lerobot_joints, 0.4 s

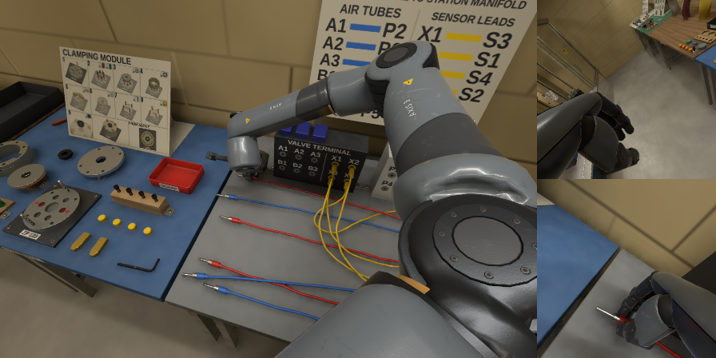R joints 77 65 -101 88 -128 62 -65, 594 -315 16, 8 4 -100, 59 -81 1, 7, tips 16 36 123, 25 58 125, 6 59 124, -13 40 62. L joints 117 146 -66 109 -94 111 -155, 245 524 510, 1 1 -100, -68 -73 -1, 22, tips 16 -28 124, 25 -66 124, 6 -66 124, -13 -40 66. Torso joints 718. Base. Head -35 48. Camera 113 -45 611, 55 -38 -74, -57 -82 0
{"right_j1.pos": 76.7, "right_j2.pos": 64.8, "right_j3.pos": -101.1, "right_j4.pos": 88.3, "right_j5.pos": -128.0, "right_j6.pos": 61.9, "right_j7.pos": -64.9, "right_grip.pos": 7, "right_thumb_x.pos": 16.2, "right_thumb_y.pos": 35.8, "right_thumb_z.pos": 123.0, "right_index_x.pos": 24.5, "right_index_y.pos": 58.4, "right_index_z.pos": 124.9, "right_middle_x.pos": 5.6, "right_middle_y.pos": 59.2, "right_middle_z.pos": 123.6, "right_ring_x.pos": -13.2, "right_ring_y.pos": 40.0, "right_ring_z.pos": 61.6, "left_j1.pos": 117.2, "left_j2.pos": 145.9, "left_j3.pos": -66.0, "left_j4.pos": 109.0, "left_j5.pos": -93.9, "left_j6.pos": 110.7, "left_j7.pos": -154.7, "left_grip.pos": 23, "left_thumb_x.pos": 16.3, "left_thumb_y.pos": -27.7, "left_thumb_z.pos": 123.6, "left_index_x.pos": 25.3, "left_index_y.pos": -66.1, "left_index_z.pos": 124.4, "left_middle_x.pos": 5.6, "left_middle_y.pos": -66.2, "left_middle_z.pos": 124.5, "left_ring_x.pos": -13.1, "left_ring_y.pos": -40.2, "left_ring_z.pos": 66.3, "t1.pos": 717.7, "forward.pos": 0.0, "left.pos": 0.0, "turn_left.pos": 0.0, "pan.pos": -34.9, "tilt.pos": 48.1}

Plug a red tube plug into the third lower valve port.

{"right_j1.pos": 77.9, "right_j2.pos": 66.4, "right_j3.pos": -100.8, "right_j4.pos": 90.1, "right_j5.pos": -127.0, "right_j6.pos": 62.8, "right_j7.pos": -65.8, "right_grip.pos": 0, "right_thumb_x.pos": 20.8, "right_thumb_y.pos": 66.4, "right_thumb_z.pos": 108.7, "right_index_x.pos": 22.5, "right_index_y.pos": 40.4, "right_index_z.pos": 116.9, "right_middle_x.pos": 5.6, "right_middle_y.pos": 46.1, "right_middle_z.pos": 117.2, "right_ring_x.pos": -13.2, "right_ring_y.pos": 41.0, "right_ring_z.pos": 57.8, "left_j1.pos": 117.3, "left_j2.pos": 146.1, "left_j3.pos": -66.0, "left_j4.pos": 109.0, "left_j5.pos": -93.9, "left_j6.pos": 110.8, "left_j7.pos": -154.9, "left_grip.pos": 23, "left_thumb_x.pos": 16.4, "left_thumb_y.pos": -27.5, "left_thumb_z.pos": 123.6, "left_index_x.pos": 24.8, "left_index_y.pos": -66.3, "left_index_z.pos": 124.5, "left_middle_x.pos": 5.6, "left_middle_y.pos": -65.9, "left_middle_z.pos": 124.6, "left_ring_x.pos": -13.1, "left_ring_y.pos": -39.9, "left_ring_z.pos": 65.5, "t1.pos": 717.5, "forward.pos": 0.0, "left.pos": 0.0, "turn_left.pos": 0.0, "pan.pos": -34.9, "tilt.pos": 48.1}
